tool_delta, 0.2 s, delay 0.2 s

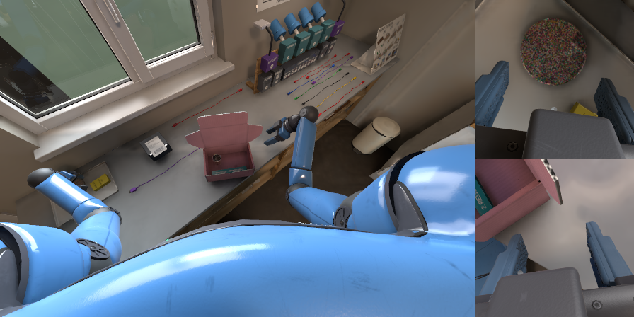R 155 654 482, -57 81 12, 24 2 97, 65. L -802 733 251, -45 87 17, 36 0 93, 94. Base. Camera 800, 0 88 48, 100 0 0

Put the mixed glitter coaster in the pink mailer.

R501500500 L516499554 B500500500
